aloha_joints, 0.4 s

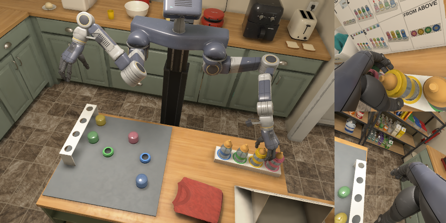R joints -8 107 46 96 -77 -115 -57, 399 -413 405, 0 0 -100, 91 -42 0, 96, tips 15 -12 123, 21 106 124, 4 106 125, -13 107 122, -28 104 102. L joints 93 94 -98 95 68 -53 46, 447 526 125, 0 0 -100, -84 -54 1, 63, tips 15 -7 124, 24 -86 125, 7 -86 126, -10 -40 66, -22 -39 60. Torso joints 614. Base. Camera 1198 104 1113, -68 -7 -73, -17 98 7
[1.615, 1.648, -1.716, 1.665, 1.187, -0.920, 0.796, 0.66, 0.015, -0.007, 0.124, 0.024, -0.086, 0.125, 0.007, -0.086, 0.126, -0.010, -0.040, 0.066, -0.022, -0.039, 0.060, -0.144, 1.872, 0.800, 1.674, -1.343, -2.007, -0.995, 1.00, 0.015, -0.012, 0.123, 0.021, 0.106, 0.124, 0.004, 0.106, 0.125, -0.013, 0.107, 0.122, -0.028, 0.104, 0.102, 0.614, 0.000, 0.000, 0.000]

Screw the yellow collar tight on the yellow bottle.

[1.375, 1.666, -1.725, 1.617, 1.010, -1.424, 1.642, 0.67, 0.015, -0.007, 0.124, 0.024, -0.086, 0.125, 0.007, -0.085, 0.126, -0.010, -0.040, 0.066, -0.021, -0.039, 0.060, -0.142, 1.878, 0.798, 1.667, -1.345, -2.010, -0.992, 1.00, 0.015, -0.012, 0.123, 0.021, 0.106, 0.124, 0.004, 0.106, 0.125, -0.013, 0.107, 0.122, -0.028, 0.104, 0.102, 0.612, 0.000, 0.000, 0.000]
